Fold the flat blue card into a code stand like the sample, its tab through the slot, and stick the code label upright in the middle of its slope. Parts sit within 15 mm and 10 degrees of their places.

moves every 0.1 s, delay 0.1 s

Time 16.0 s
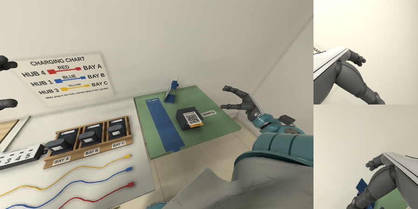C543 R575571340411502546545481587096t515488623i521606624m504606625e596591228 L423527298584487553554536424096t515512623i521394624m504394625e406600211

hold
R500497500e495504502 L500497500e497495497
R500489499e488506505 L501489499e493485492
R500481499e485503507 L501480498e490474489
R500476499e488497508 L501475498e490469490
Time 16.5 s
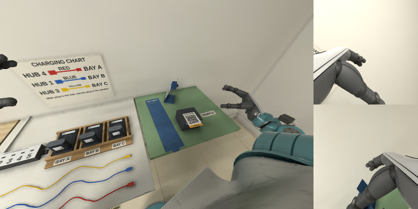C543 R574571341411502546545481587096t515488623i521606624m504606625e593595229 L422526298584486553554536424096t515512623i521394624m504394625e404600210

R501475500e491493508 L500475500e491469492
R500478501e493491507 L499479501e494471492
R499485501e491490505 L499485501e498475490
Re491496504 L499494501e499485492
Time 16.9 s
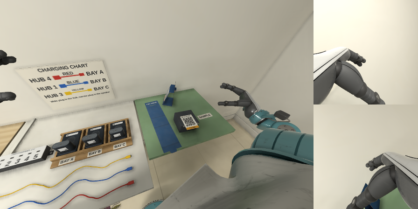C543 R573570344411502546545481587096t515488623i521606624m504606625e587602235 L420525301584487553553536424096t515512623i521394624m504394625e399597209

R500499500 L499500501e499495496
hold
hold
hold
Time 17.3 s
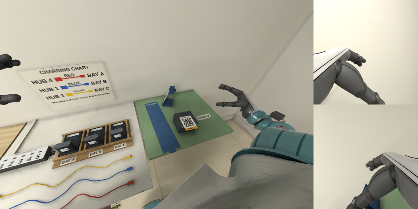C543 R572572345411502546545481587096t515488623i521606624m504606625e584603237 L420527302584486553554536424096t515512623i521394624m504394625e398595208

hold
B499496497
B497485488
B493471476
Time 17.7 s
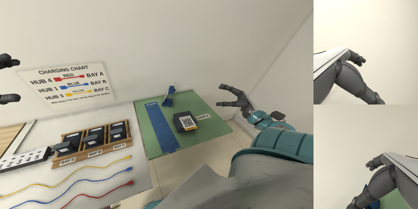C543 R572571345411502546545481587096t515488623i521606624m504606625e584603237 L420527302584486553554536424096t515512623i521394624m504394625e398595207

B490458465
B488449458
B487446455
B487449458
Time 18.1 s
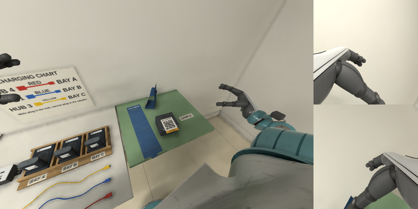C543 R572572345411502546545481587096t515488623i521606624m504606625e581603237 L420527302584487552554536423096t515512623i521394624m504394625e395595205

B490458465
B493471475
B497486488
hold
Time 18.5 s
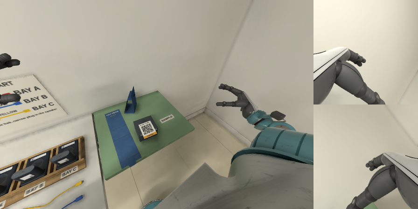C543 R572572345411502546545481587096t515488623i521606624m504606625e583603237 L420527302584487553554536424096t515512623i521394624m504394625e396595207

hold
hold
hold
hold
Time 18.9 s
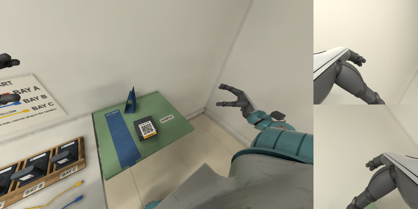C543 R572571345411502546545481587096t515488623i521606624m504606625e584603237 L420527302584486553554536424096t515512623i521394624m504394625e398595208

hold
hold
Lt509495502i500496498m500499500
Lt540471500i501488494m500489498
Lt559440485i504472483m500473493
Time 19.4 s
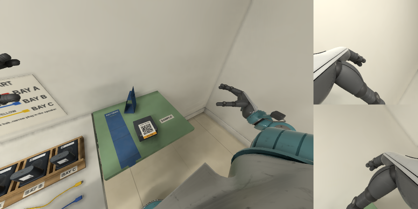C543 R572572345411502546545481587096t515488623i521606624m504606625e584603237 L420527302584487553554536424096t517511623i521394624m504394625e398595208

Lt549415465i505464474m500465486
Lt508410452i505470476m500469483
Lt483436463i503486486
Li501496495m500490491
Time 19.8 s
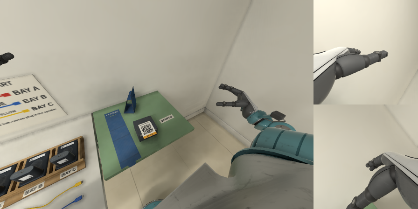C543 R572572345411502546545481587096t515488623i521606624m504606625e584603237 L420527302584487553554536424055t581430593i526361603m504359613e398595208

Li500498498m500493493
Lt493496499i500499498
Rm500497500 Lt497498499
Ri498500500m500480498
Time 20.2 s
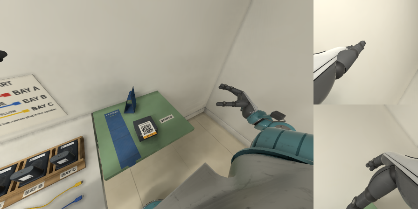C543 R572572345411502546545481587096t515488623i521606624m504606625e584603237 L420527302584486553554536424030t558397575i527356597m504347603e398595208

Ri496500500m500453483
Ri495500500m502443459
Ri496500500m502459454
Rm502483466 Lt501501500
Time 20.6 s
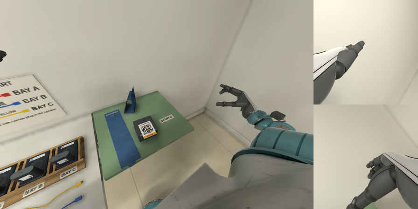C543 R572572345411502546545481587080t515488623i518606624m504561609e584603237 L420527302584487553554536424029t556396574i527357596m504347602e398595208

hold
Rm500499495 Lt499500500
Rt500501500i499495501 Lt499500500
R491502504500498498500t500506501i500489501 L503508504498499503500
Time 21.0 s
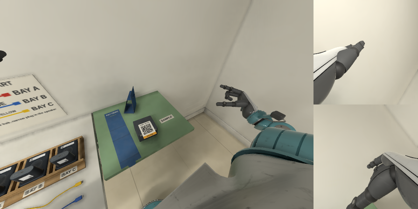C543 R572572345411502546545481587072t515488623i516605624m506544575e584603237 L420527302584487553554536424030t556396574i527357596m504347602e398595208

R478504509501495495500t500512501i500484499 L506519509496498508500
R461505515502492491500t500514500i500486494 L510534515492497514500
R448506521503490488500t500513496i500487487 L514547520489496518500
R440504525504489485500t500512489i501488484 L516555521487495522500
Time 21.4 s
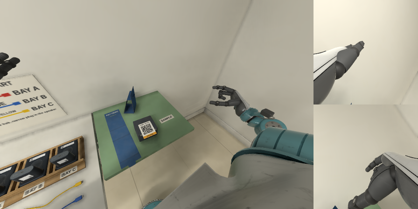C543 R563573348409507540538477590052t515499624i515588623m506543575e586603241 L422535305583499555552537423030t555396574i527357596m504347602e397595207

R437501526505489482500t500513483i500494490 L516559520487496524500
R436496528506492479500i500497494e512498556 L514560517487496525500
R436492531506496477500t500505492e501499565 L513562515486497525500
R437487531506499476500t499501500i500499499e487500572 L511563513486498525500
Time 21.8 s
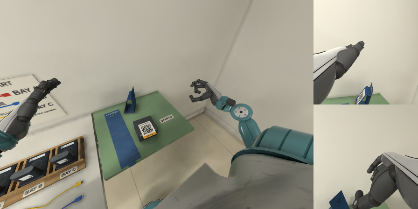C543 R537575358408528528516464592031t516515609i516578609m506543575e591604260 L429561314574536557544538419030t555396574i527357596m504347602e397595207

R437484529507500475500t500500499e475497575 L509564511486498525500
R435482523508500474500t500502499i500498500 L508564509486499526500
R433482517508501474500t501506498i501495499m500500497 L507563507486500527500
R432491508508501474500t500501499i500499500m500500499 L506561506486502527500
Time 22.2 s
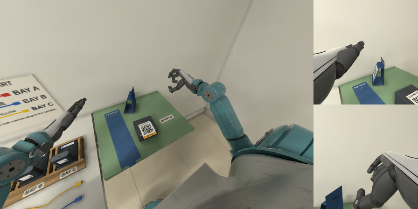C543 R510570370423556530499452588029t516516607i516576608m506543575e583602291 L432589318553570548532535412030t555396574i527357596m504347602e399596210

R431502500507500473500i500501500m500500501 L505560505485503526500
R434517491504499474500t500498500m500500502 L505558504486504526500
R441530485502498475500 L506555504486505526500
R449540478501496478500 L507552504486507526500
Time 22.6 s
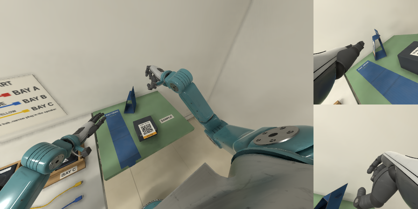C543 R483572371449578536480448583027t516518606i516576607m506543574e563596311 L433616320522593529516526405030t555396574i527357596m504347602e403597216

R456543474500495481500 L508550503486509525500
R465537476500495486500 L508543502488509522500
R475527481499495491500 L508533501491509517500
R487516489499496495500 L505520501494506510500
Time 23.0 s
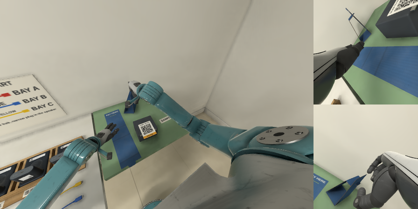C543 R465589362470589534461456581027t516518606i516576607m506543575e548598311 L435637320490599509498509400030t555396574i527357596m504347602e409598226

R495506495 L502508500
L501501500
R500500500
hold
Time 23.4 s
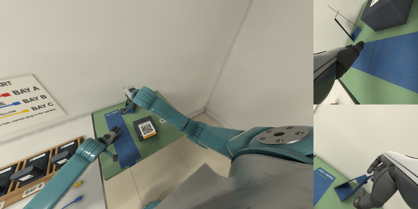C543 R462593359473591533457458580027t516518606i516576607m506543575e546598310 L436642320481598505493503400030t555396574i527357596m504347602e411598229

L500502500
L500510500
L500518501
L500520501
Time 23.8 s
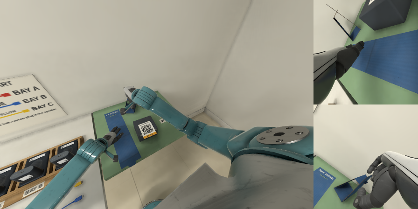C543 R462593359473591533457458580027t516518606i516576607m506543575e546598310 L436645321481598505493503400030t555396574i527357596m504347602e411598228

L500519500
L500516499
L502511496
L509507486i500501501m501501501e500504491
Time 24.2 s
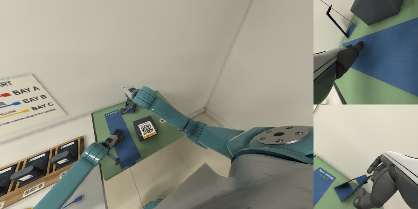C543 R462593359473591533457458580027t516518606i516576607m506543575e546598310 L436652321481598505493504400030t555396574i527356596m503346601e414600228

R498504499499500499500 L516505475499499500500i501501502e499507484
R492515497496500497500 L519503468i501501502m502503503
R485527496493500495500 L521503466498499500500m502503504
R479537495490500493500 L521503465498499500500i501503503m502503504
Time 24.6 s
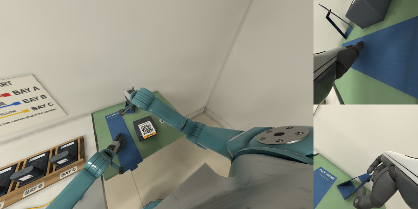C543 R460597358476593529455463581027t516518606i516576607m506543575e545599310 L442653311481598506494505400032t555396574i526355594m504345599e414603221

R477543493489500491500 L522503465498499500500i501503504
R476544492489500491500e476496498 L522503465497498501500i501503504m502504505
R475544492489500491500e479491505 L521503465i501503504
R476544494488500492500e476490503 L522503465497499500500
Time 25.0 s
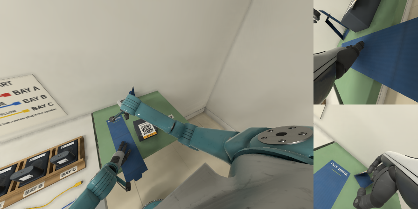C543 R450615354488598514452482586027t516518606i516576607m506543575e536598308 L451652297481598506496505400032t555396574i526355595m504345600e416607212

R476545494488500492500e471492497 L521503465498499500500i502504504
R475545493489500492500 L520504466497499500500
R477543493489499492500 L516505472497499500500m502504504
R479537493490499493500 L508509485i501504504
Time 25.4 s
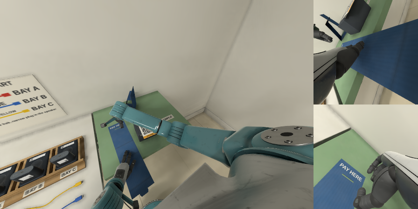C543 R441634351500600497451503587027t516518606i516576607m506543575e523594308 L459652284481598506498506400031t555396574i527356596m504345600e419610202

R484529495493500495500e472484497 L501512496m502505505
R491516498496500497500e485489500 Li501505506m502506507
Re496496501 L499509498i502504505
Li502505506m502507508
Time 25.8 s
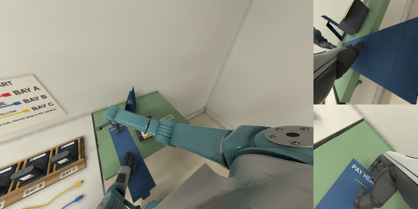C543 R435644349508599487451515586027t516518606i516576607m506543575e512588307 L461654283482598509498508400032t555396574i526355594m504344599e421610200

Li502506507m502508509
Li502506507
Li502507508m503509509
Lm503509509
Li503507507m503509509
R499501501
Li503506507m503509509
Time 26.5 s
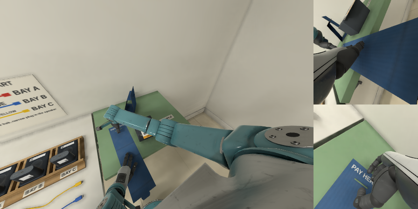C543 R435644349507599487451514586027t516518606i516576607m506543575e512588307 L461653283482598510498509400030t555396574i526356596m504346601e420610199

Li503506507
Lm503509510
Li503506506m503509510
L499502497
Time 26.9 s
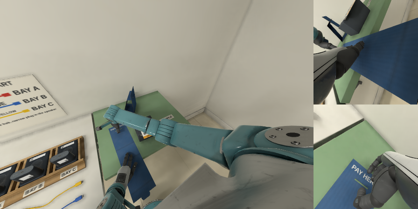C543 R435644349507599487451514586027t516518606i516576607m506543575e511588306 L461653283482598510498510400030t555396574i526356597m504346601e420610199

L499491497e497498511
L494485505494502501500i502506506
L487483516495503501500i501503503m501507506
L486492518497503500500i498497497m499500499
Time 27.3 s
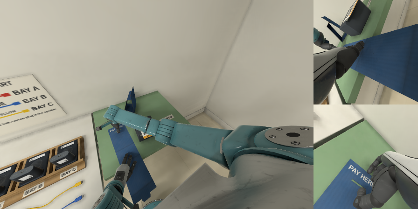C543 R435644349507599487451514586027t516518606i516576607m506543575e511588306 L459649284481598506497505400023t555396574i529362603m507354610e419609202

L491507512i498495494m498494494
L496515505499501500500i498495495m498491492
L499515502i499497497m498493493
R500500500 L503510495m499498497
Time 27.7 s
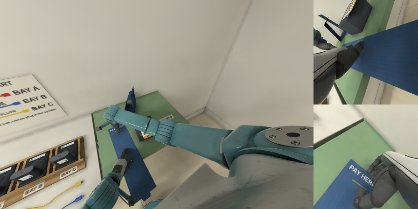C543 R435644349507599487451514586027t516518606i516576607m506543575e512588306 L456651289481598504494503400029t555396574i527357597m505347603e417608206

L507506486m500500499
L510504480
L511504479m502502502
L507507485i501502502m502500500
